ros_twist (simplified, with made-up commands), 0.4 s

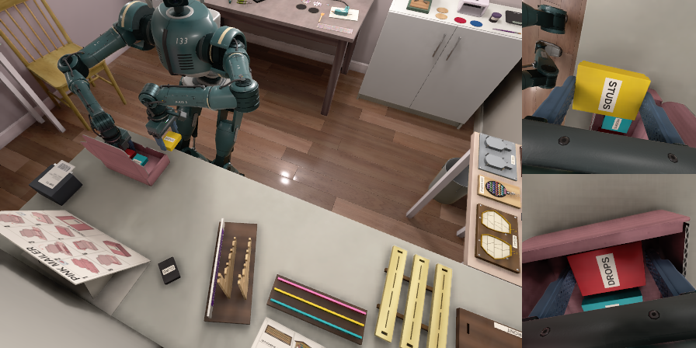R 472 -86 19, -1 0 -100, -100 -7 1, 83. L 399 140 172, 1 1 -100, 100 8 1, 73. Base. Camera 868 756 976, -50 -24 -83, -45 89 1

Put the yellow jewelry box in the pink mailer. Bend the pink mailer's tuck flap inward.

right_twist: {linear: {x: -0.012, y: 0.000, z: 0.149}, angular: {x: 0.00, y: 0.00, z: 0.00}}
right_gripper: {position: 0.083}
left_twist: {linear: {x: 0.025, y: -0.045, z: -0.030}, angular: {x: 0.00, y: 0.00, z: 0.00}}
left_gripper: {position: 0.072}
cmd_vel: {linear: {x: 0.000, y: 0.000}, angular: {z: 0.000}}
